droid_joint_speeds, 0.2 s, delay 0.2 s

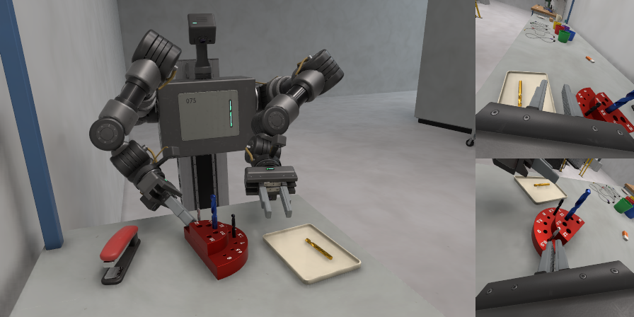R joints 121 -15 147 109 71 -34 -81, 642 -160 897, 68 52 -52, 72 -39 57, 5. L joints 109 5 -125 91 -33 -50 -21, 734 9 932, 93 -19 -31, -19 -98 4, 30. Torso joints 585. Camera 1298 -228 1230, -92 26 -29, 28 96 -4

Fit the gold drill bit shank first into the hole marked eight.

[0.00, 0.00, 0.00, 0.00, 0.00, 0.00, 0.00, 0.93, -0.02, -0.12, 0.24, -0.44, -0.76, 0.58, 0.34, 0.73, 0.000]
